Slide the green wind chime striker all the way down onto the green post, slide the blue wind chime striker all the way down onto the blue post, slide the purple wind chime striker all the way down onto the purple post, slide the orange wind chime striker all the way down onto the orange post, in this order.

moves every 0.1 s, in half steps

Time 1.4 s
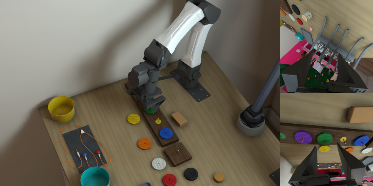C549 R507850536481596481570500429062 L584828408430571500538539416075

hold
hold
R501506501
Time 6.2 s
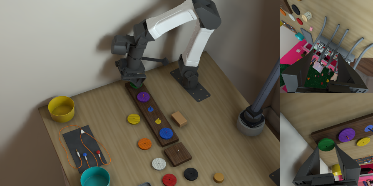C549 R494851567476597491535500406048 L584828408430571500538539416075

R497486500
R497488500499502501500
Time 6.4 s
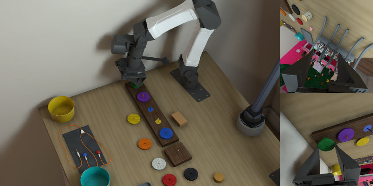C549 R494850567476597491534500406048 L584828408430571500538539416075

R499498499
R499504499
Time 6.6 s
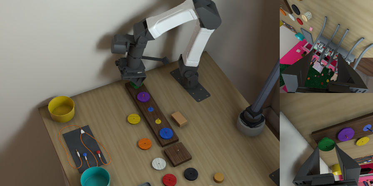C549 R494850567476597491534500406048 L584828408430571500538539416075

R500508497500498500500
R502508496
